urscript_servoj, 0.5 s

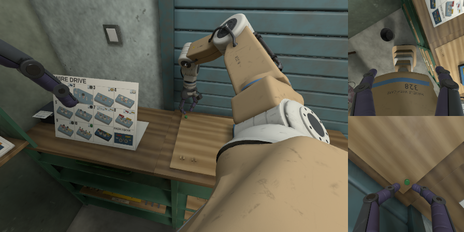R joints -55 125 15 69 -52 33 36, 362 -609 66, -1 0 -100, 39 92 0, 25, tips 0 -21 146, 0 20 147. L joints 166 -18 -130 64 -2 93 -39, 280 -46 437, 0 0 -100, 0 -100 0, 126, tips 0 75 146, 0 -74 147. Torso joints 514. Base. Head -54 40. Camera 70 -73 543, 44 -62 -65, -81 -58 0
servoj([-0.9532, 2.1765, 0.2607, 1.2104, -0.9105, 0.5691, 0.6206]) # right
rq_move(205) # right
set_thumb([0.000, -0.021, 0.146]) # right
set_index([0.000, 0.020, 0.147]) # right
servoj([2.9015, -0.3222, -2.2726, 1.1144, -0.0293, 1.6157, -0.6886]) # left
rq_move(0) # left
set_thumb([0.000, 0.075, 0.146]) # left
set_index([0.000, -0.074, 0.147]) # left
set_torso([0.514])
set_base([0.000, 0.000, 0.0000])
set_head([-0.9483, 0.7005])

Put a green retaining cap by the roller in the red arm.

servoj([-0.9706, 2.1838, 0.2671, 1.1938, -0.8934, 0.5758, 0.6262]) # right
rq_move(204) # right
set_thumb([0.000, -0.020, 0.146]) # right
set_index([0.000, 0.020, 0.146]) # right
servoj([2.8998, -0.3221, -2.2734, 1.1130, -0.0292, 1.6166, -0.6891]) # left
set_base([0.000, 0.000, 0.0002])
set_head([-0.9472, 0.7005])
